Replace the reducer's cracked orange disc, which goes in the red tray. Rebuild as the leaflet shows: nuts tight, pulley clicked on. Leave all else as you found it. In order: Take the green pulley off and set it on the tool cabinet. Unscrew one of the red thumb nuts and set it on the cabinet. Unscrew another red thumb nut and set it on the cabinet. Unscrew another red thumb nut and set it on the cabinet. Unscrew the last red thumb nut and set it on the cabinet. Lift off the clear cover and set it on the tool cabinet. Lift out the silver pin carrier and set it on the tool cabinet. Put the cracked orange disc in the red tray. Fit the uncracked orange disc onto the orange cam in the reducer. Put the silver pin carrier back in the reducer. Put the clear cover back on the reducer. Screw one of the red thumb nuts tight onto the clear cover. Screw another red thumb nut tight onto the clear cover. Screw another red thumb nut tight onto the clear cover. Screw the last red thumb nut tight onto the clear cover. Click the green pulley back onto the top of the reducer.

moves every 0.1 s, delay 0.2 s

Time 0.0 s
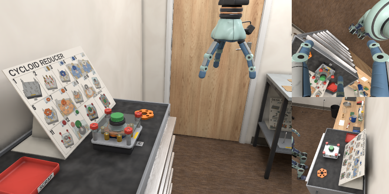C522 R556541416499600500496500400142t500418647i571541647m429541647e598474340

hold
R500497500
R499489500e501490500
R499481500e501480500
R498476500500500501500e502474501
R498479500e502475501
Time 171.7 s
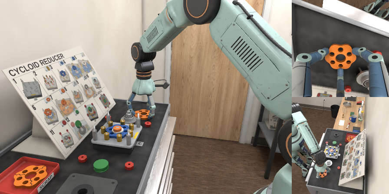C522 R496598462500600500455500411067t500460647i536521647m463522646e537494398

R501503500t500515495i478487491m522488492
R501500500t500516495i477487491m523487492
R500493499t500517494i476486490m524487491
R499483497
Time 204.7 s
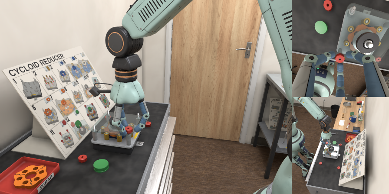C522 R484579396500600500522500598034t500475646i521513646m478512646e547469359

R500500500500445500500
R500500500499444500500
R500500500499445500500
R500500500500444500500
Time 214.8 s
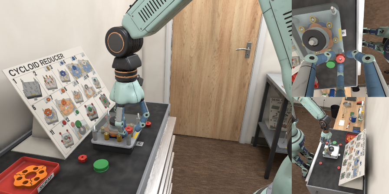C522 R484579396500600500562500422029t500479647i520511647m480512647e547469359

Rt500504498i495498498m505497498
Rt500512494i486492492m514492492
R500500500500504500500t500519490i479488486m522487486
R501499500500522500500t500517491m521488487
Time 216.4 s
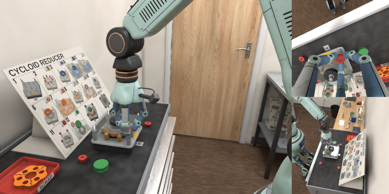C522 R484580396500600500401500488018t500484645i516506645m486510645e547469359

R500499501500554500500
R500498501500554499500
R500498501500554499500i471490480m524480480
R501499501501553500500
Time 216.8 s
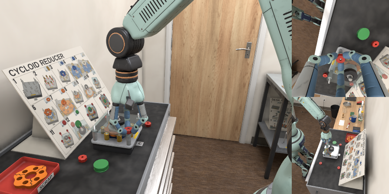C522 R484580396500600499423500564018t500483645i515506645m485510645e547469359

R501498501501554500500
R501498502500553500500i471491481m524480480
R501499502500554500500
R502498501500553500500
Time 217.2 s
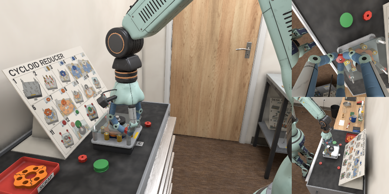C522 R484580396500600500483500598018t500483645i515507645m485510645e547469359

R502498501500554499500
R502499501500554499500
R502499501501554499500
R502498500501554500500
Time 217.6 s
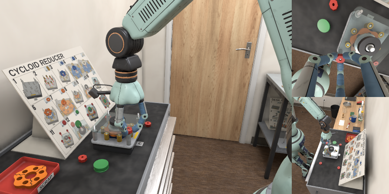C522 R484580396500600499566501575018t500483645i514507645m484509645e546469359

R502499500500554500500
R502499500500554500500
R502498500500551499500
R501498499500532499500
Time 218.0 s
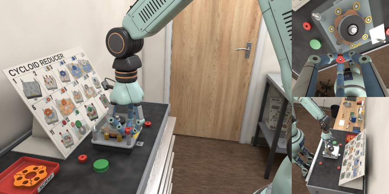C522 R484580396499600500600501505018t500483645i514507645m484509645e547469359

R501499499
R501499499500502500500
Ri474489482m527481479
hold
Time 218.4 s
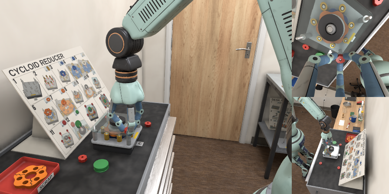C522 R484580396499600500597500476018t500483645i513509645m483507645e547469359

Rt500517491i481489488m523488486
R501498499500498499500t500506498i494495497m509497497
R501498498500495500500t500499500i502499500m500502500
R501499498500487500500t500497500i504501500m498503500
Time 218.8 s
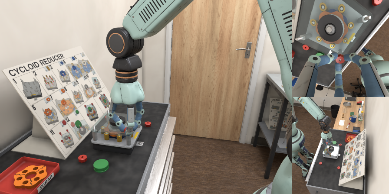C522 R484580396499600500597501476019t500483645i511512644m481504645e547469359

R501499499500476500500t500496500i504501500m497504500
R500500500500463500500
R500500500500452500500t500498500m499501500
R500500500500448500500
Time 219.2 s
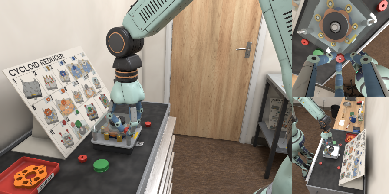C522 R484579396499600500600501502026t500479646i515513645m479507646e547469359

R500500500500446500500i501501500m500501500
R500500500500447500500t500498500i503500500m500502500
R500500500499448500500i504500501m500503501
R500500500499447500500t500497500i504500501m500503500
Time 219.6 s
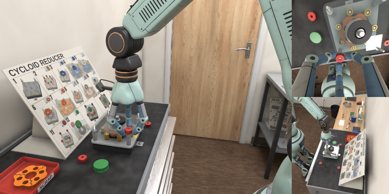C522 R484579396500600500570500572029t500478646i517513645m478508646e547469358

R500500500500447500500t500498501i503500501m500503501
R500500500500448500500i502500501
R500500500499448500500
R500500500499447500500
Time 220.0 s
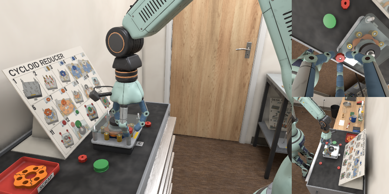C522 R484579396500600500488500599034t500475647i521513646m478512647e547469359

R500500501500446501500
R500500500500446501500
R500500500500447500500
R500500500500447500500
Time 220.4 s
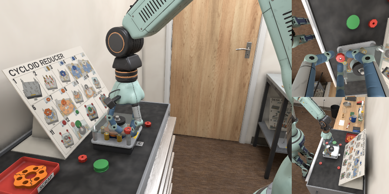C522 R484579396499600500427500568035t500475647i522513647m478513647e547469359

R500500500500450500500
R500500500500469500500
R500500500500488500500
hold
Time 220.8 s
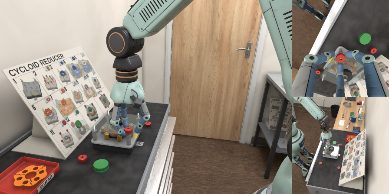C522 R484579396499600500400499502035t500475647i522513647m478513647e547469359

hold
Rt500506500i495497500m505497500
hold
Rt500506500i495497500m505497500
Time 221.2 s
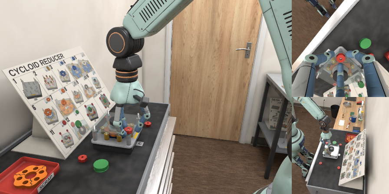C522 R484579396499600500400499497033t500476647i521512647m479512647e547469359

Rt500503499i496498499m504498499
Rt500509495i487492493m512493493
Rt500516492i479488487m520489488
R500500500500504500500
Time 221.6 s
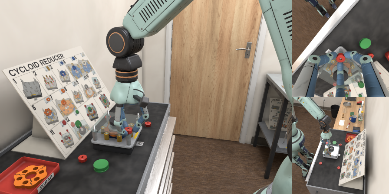C522 R484579396499600500400499498022t500482646i517510647m484509646e547469359

R500499500500521499500i479488487m519489488
R500499500500540499500t500515492
R500499500501548499500m519488488
R500498500501549500500t500517491i476488485m522487486
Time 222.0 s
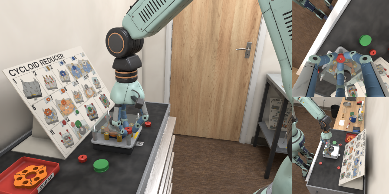C522 R484580396500600500407501537019t500483645i516509646m485509645e546469359

R500498501501550500500t500519489i473486482m524485483
R500499501500550500500t500522487i471485479m527484480
R500499501500550500500
R500498501501551500500
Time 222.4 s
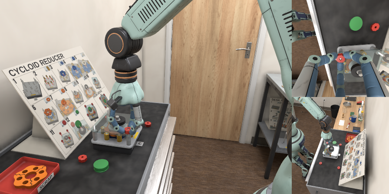C522 R484580396501600500449501586018t500483645i516508646m486509645e546469359

R501498501501550500500i471486480
R501498501501550500500
R501499501501550500500
R501499501501550500500
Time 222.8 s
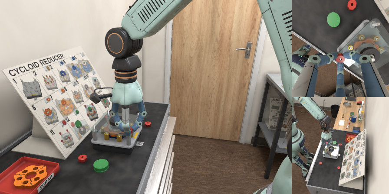C522 R484580396501600500523500597018t500483645i516508645m486509645e546469359

R501498501501550500500i470487480m526484480
R501498501501550500500
R501499501500550500500
R501499501500550500500
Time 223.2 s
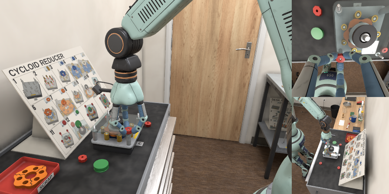C522 R484580396500600500583500556018t500483645i516508645m485508645e546469359

R501498501501551499500
R501499501501548499500
R501499501500530500500i469490480m524480481
R501498501500511500500t500521488m522477481
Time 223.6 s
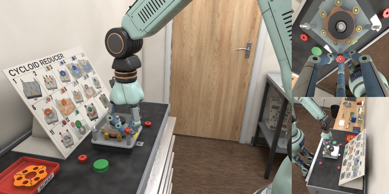C522 R484580396500600500598500481018t500484645i517506645m489513645e546469359

Ri467492480m521476481
hold
Rt500516491i476490485m519484486
Rt500506497i491498496m506493496
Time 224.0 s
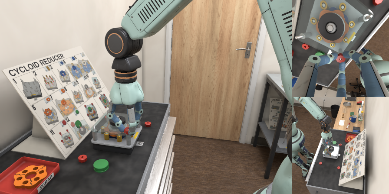C522 R484580396500600500597500477018t500483645i517506645m488512645e546469359

Rt500499500i501500500m499501500
Rt500497500i502502500m497502500
Rt500496500i504503500m496502500
Rt500493500i505506500m492501500
Rt500492501m492500501
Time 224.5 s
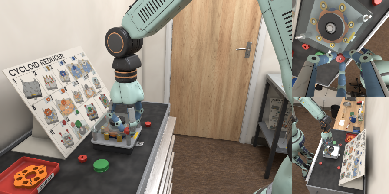C522 R484579396500600500597500476025t500479646i519507646m486514645e546469359

Rt500495501i502504501
Ri501502501m496499501
R500499500
Ri500501500
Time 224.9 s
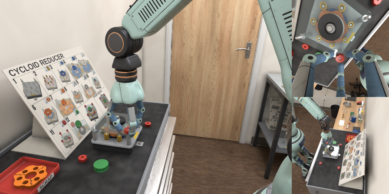C522 R484579396500600500597499476038t500473646i524513647m478514646e546469359

hold
R500498500500499500500
R500490500500489500500
R499482502500477500500
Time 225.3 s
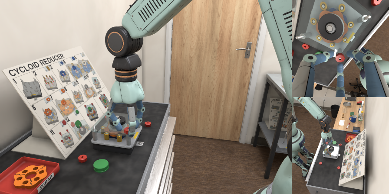C522 R484578396501600500598499479038t500473646i523513647m477513646e547469359

R496481510500465500500
R492484520499456500500
R487491530499452500500
R483496537499450500500
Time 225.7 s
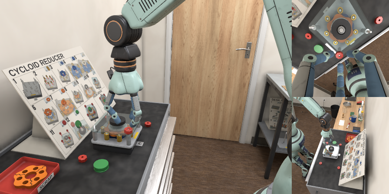C522 R483571400500600500597500525038t500473646i523513647m477513646e548469359

R482499539500449500500
R483500540500448500500
R484503538500449501500
R483506539500449501500
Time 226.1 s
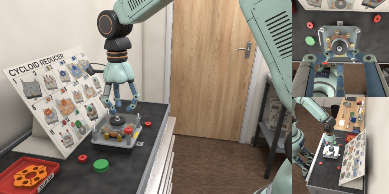C522 R475570417501600500553500585038t500473646i523513647m477513646e539475368

R484509538500450500500
R485510535500453500500
R488510529500460501500
R491510521500468501500
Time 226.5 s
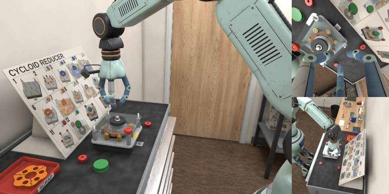C522 R468574435501600500475501597038t500473646i523513647m477513646e531485379

R491515521500466501500
R490521523500461500500
R489526525500455500500
R489526525500454501500
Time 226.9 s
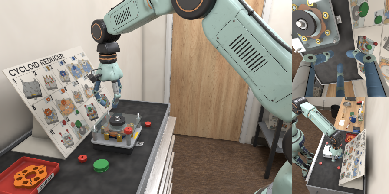C522 R464581444501600499428501569038t500473646i523513647m477513646e526494387

R491522522500462501500
R494515515500474501500
R497508507500486500500
R499502502501495500500
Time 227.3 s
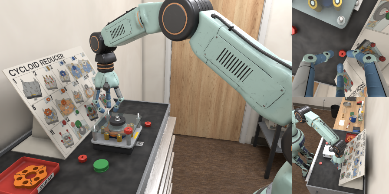C522 R461589452500600499404501529038t500473646i523513647m477513646e521505394

hold
R500500499
hold
hold
